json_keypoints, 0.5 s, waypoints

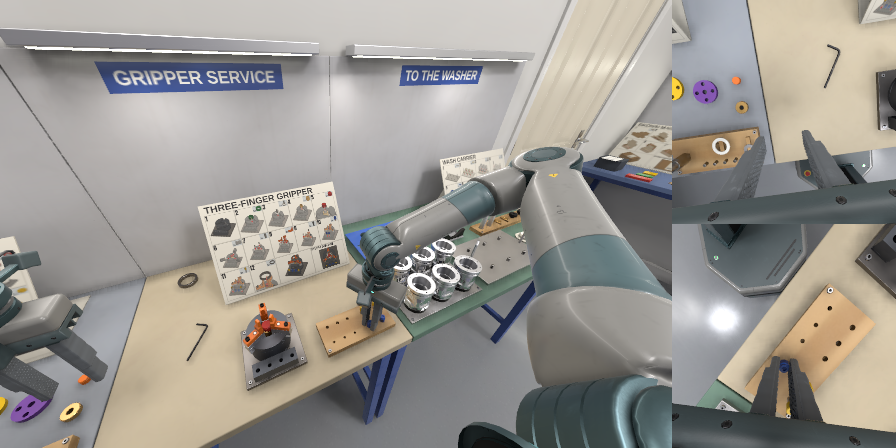R 411 -260 33, 0 0 -100, 86 50 0, 14. L 460 295 161, 0 0 -100, 0 -100 0, 54. Base. Camera 135 -36 585, 75 -34 -57, -41 -91 0
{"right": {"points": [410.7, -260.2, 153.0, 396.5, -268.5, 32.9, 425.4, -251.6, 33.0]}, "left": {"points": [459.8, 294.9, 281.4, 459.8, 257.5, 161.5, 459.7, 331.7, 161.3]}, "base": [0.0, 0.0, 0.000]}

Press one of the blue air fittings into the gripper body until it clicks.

{"right": {"points": [410.7, -222.7, 199.0, 403.1, -228.7, 79.0, 418.8, -216.0, 79.1]}, "left": {"points": [459.6, 294.4, 281.7, 459.6, 257.0, 161.8, 459.5, 331.2, 161.6]}}
